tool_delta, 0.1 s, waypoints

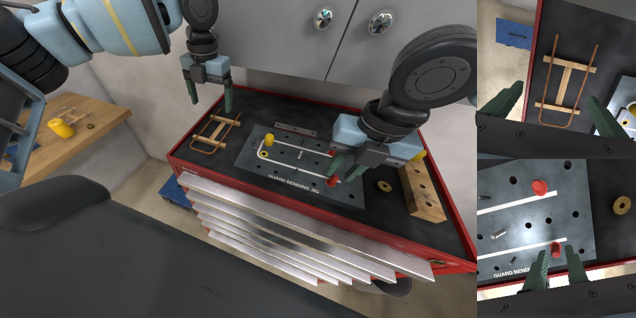R 218 282 195, 0 100 1, 92 1 -38, 28. L -79 255 419, 0 100 0, 92 0 -38, 100. Base. Camera 343, 0 77 63, 100 0 0

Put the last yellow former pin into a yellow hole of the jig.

R531537474499499500515 L500500500500500500499 B500500500
